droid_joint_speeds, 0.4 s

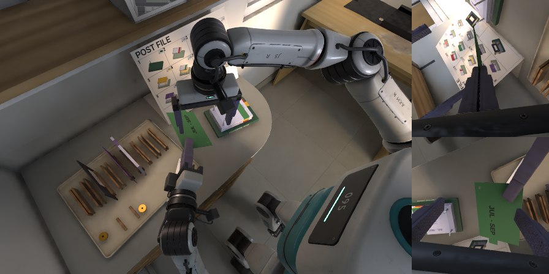R joints 118 -5 -101 50 -60 98 -92, 508 34 1040, 0 -1 -100, 55 84 -1, 128. L joints 21 20 -2 128 58 -75 55, 513 97 997, 64 -71 -29, 9 45 -89, 1. Torso joints 280. Camera 329 249 1507, 28 -36 -89, -72 -69 5

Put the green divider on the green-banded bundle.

[0.01, -0.09, -0.06, -0.07, 0.06, -0.03, -0.20, 0.00, -0.46, -0.27, 0.32, -0.18, 0.81, 0.31, -0.27, 1.00, 0.000]
